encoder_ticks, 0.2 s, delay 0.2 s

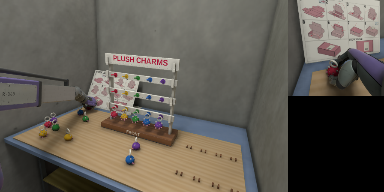R joints -29 74 320 -32 -29 89, 885 428 34, 28 50 -82, 89 -46 2, 30, tips 15 23 122, 25 67 123, 6 68 122, -8 29 70, -16 30 61. Torso joints 695. Base. Camera 16 -500 515, 84 46 -30, 49 -87 4
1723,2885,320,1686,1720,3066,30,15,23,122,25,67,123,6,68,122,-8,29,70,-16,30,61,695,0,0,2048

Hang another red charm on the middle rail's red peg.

1722,2907,277,1693,1708,3037,15,17,31,121,23,59,122,6,67,122,-8,28,65,-17,31,58,695,0,0,2048
